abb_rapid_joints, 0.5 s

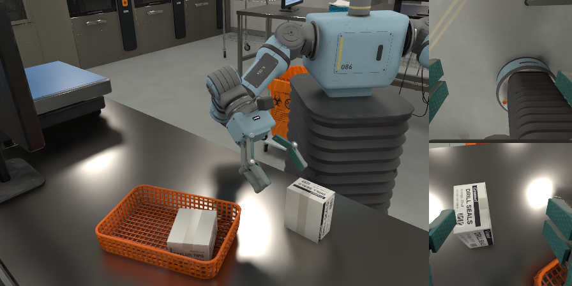R joints 43 41 89 -112 87 -26, 552 -319 134, 65 45 -61, 58 -81 1, 100. L joints 65 0 45 0 -110 0, 552 212 0, 0 0 -100, 0 -100 0, 120. Torso joints 306. Camera 1148 -455 529, -88 1 -47, 3 100 -3
T_ROB_R: MoveAbsJ [43.1,40.5,89.0,-112.4,86.6,-26.5], vmax, fine, tool0;
T_ROB_R: g_MoveTo 99.8;
T_ROB_L: MoveAbsJ [65.1,0.0,44.7,-0.1,-109.8,0.0], vmax, fine, tool0;
T_ROB_L: g_MoveTo 120.0;
Set_torso [306.4];

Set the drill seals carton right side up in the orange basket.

T_ROB_R: MoveAbsJ [45.9,35.6,88.3,-110.3,92.2,-31.3], vmax, fine, tool0;
